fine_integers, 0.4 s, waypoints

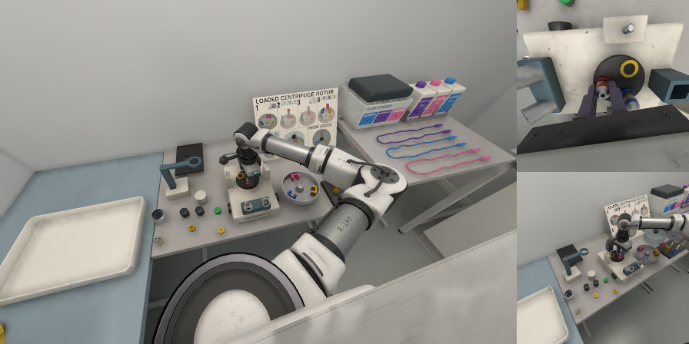R 672 -118 875, 0 0 -100, 99 13 0, 22. Base. Head -17 50. Camera 243 -23 1453, 61 -19 -77, -30 -95 0
67180,-11800,87491,20671,23653,73,2238,0,0,0,-3019,8797

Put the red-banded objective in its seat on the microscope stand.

67207,-11755,87097,22832,21558,67,0,5,-5,-1,-3000,8797
